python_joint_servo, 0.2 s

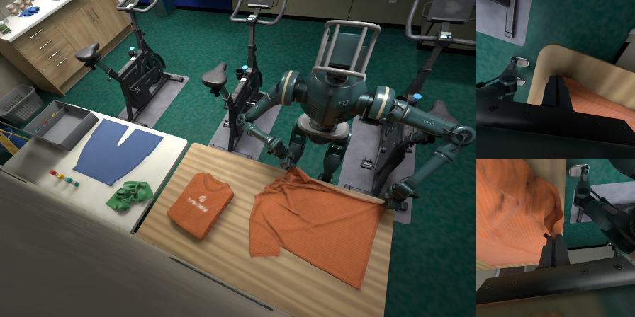R joints 31 43 -48 127 71 -84 -36, 317 -83 947, -7 48 -88, -98 -17 -1, 4. L joints 63 84 -102 108 -107 55 -54, 313 435 831, 0 1 -100, 99 11 0, 3. Torso joints 470. Base. Camera 953 26 2079, -43 -32 -85, -41 90 -13
right.servo_j([0.540, 0.754, -0.835, 2.216, 1.241, -1.468, -0.632])
right.gripper.move(0.004)
left.servo_j([1.107, 1.467, -1.785, 1.881, -1.874, 0.957, -0.936])
left.gripper.move(0.003)
torso.move(0.470)
base.move(0.000, 0.000, 0.000)

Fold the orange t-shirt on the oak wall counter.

right.servo_j([0.585, 0.709, -0.894, 2.292, 1.169, -1.573, -0.488])
right.gripper.move(0.000)
left.servo_j([1.106, 1.485, -1.784, 1.899, -1.877, 0.960, -0.936])
left.gripper.move(0.005)
